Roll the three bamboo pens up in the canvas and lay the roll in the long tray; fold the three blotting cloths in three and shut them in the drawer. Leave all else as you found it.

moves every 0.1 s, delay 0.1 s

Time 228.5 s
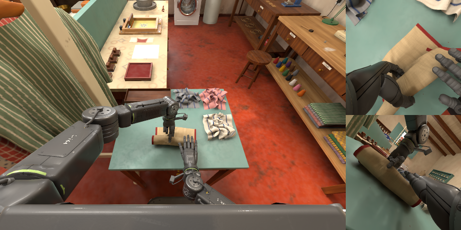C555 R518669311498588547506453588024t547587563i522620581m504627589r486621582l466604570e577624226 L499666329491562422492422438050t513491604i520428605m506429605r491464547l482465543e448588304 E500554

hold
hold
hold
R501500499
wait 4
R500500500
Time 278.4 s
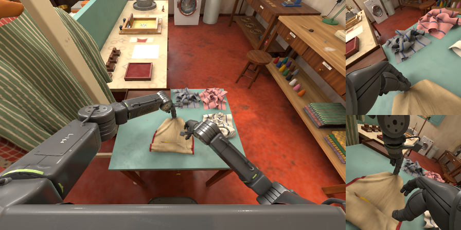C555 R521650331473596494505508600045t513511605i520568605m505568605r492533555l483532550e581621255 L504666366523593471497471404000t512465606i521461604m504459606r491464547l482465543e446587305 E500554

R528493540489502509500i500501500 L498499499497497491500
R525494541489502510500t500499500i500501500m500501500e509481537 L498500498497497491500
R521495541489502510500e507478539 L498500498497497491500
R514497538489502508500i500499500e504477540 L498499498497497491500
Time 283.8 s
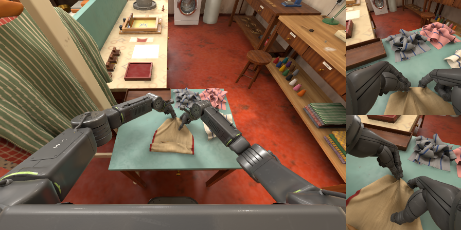C555 R512666350451577459505550587057t513504605i520575605m505574605r492534555l483532550e570611282 L504665365549580466497463407000t512465606i521461604m504458607r491464547l482465543e441591301 E500554

R506498499499498497500
R508498499499498496500
R510498500499497496500
R510498500500497495500
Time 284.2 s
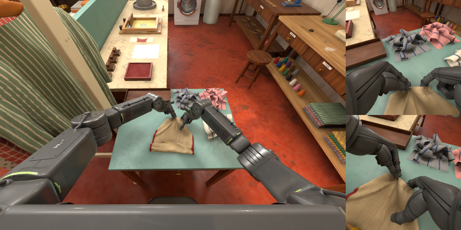C555 R514666350455578457505550586057t513504605i520575605m505574605r492534555l483532550e570611283 L504665365549580466497463407000t512465606i521461604m504458607r491464547l482465543e441591301 E500554

R510498500500497495500
R509499499499497495500
R509499499499497495500
R509499500499497495500
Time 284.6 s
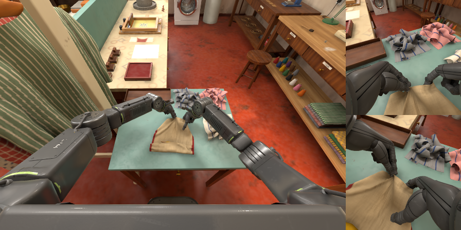C555 R518666350461580455504551586057t513504605i520575605m505574605r492534555l483532550e571609284 L504665365549580466497463407000t512465606i521461604m504458607r491464547l482465543e441591301 E500554

R509498500500497495500
R509498500499497495500
R509498499499497495500e504493507
R509498499499497495500e505491508
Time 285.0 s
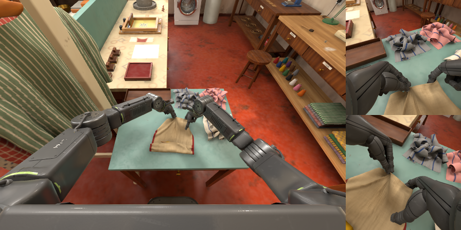C555 R521665350467582453504551586057t513504605i520575605m505574605r492534555l483532550e572608285 L504665365549580466497463407000t512465606i521461604m504458607r491464547l482465543e441591301 E500554

R510498500500497495500e506490508
R509498500500497495500e504491508
R508499499499497496500e504492508
R506499499499498497500e503493507
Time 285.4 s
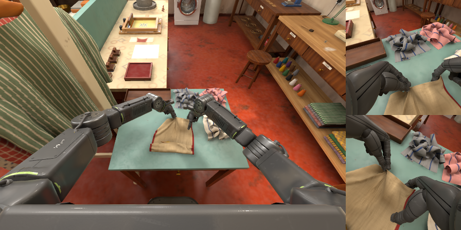C555 R524665351473583452504551586057t513504605i520575605m505574605r492534555l483532550e574605287 L504665365549580466497463407000t512465606i521461604m504458607r491464547l482465543e441591301 E500554

R504499499
hold
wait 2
R500500501500500499500t500502500i500497500m500497500
R499500502t500504500i500498500m500498500e496494507
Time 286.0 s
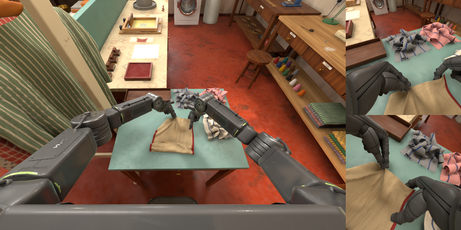C555 R526665351476583450504552585057t513504605i520575605m505574605r492534555l483532550e575604289 L504665365549580466497463407000t512465606i521461604m504458607r491464547l482465543e441591301 E500554

R499500503499499499500t500509500i500496500m500496500r500500498l500501499
R499500503t500504500i500496500m500496500r499500500l500500501
R500499504498499499500t500504500i500495500m500495500l500500501
R500499504t500503500i500495500m500495500r500500501l500500501
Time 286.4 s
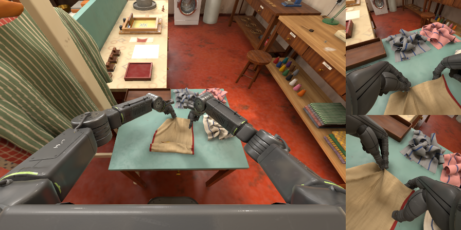C555 R526665352477583450504553585049t513510605i520571605m505571605r492534555l482533549e574602290 L504665365549580466497463407000t512465606i521461604m504458607r491464547l482465543e441591301 E500554

R500499503498500499500t500504500i500495500m500495500
R500500503i500495500m500495500
R500500503498500500500t500504500i500495500m500495500
R500500503t500504500i500495500m500495500
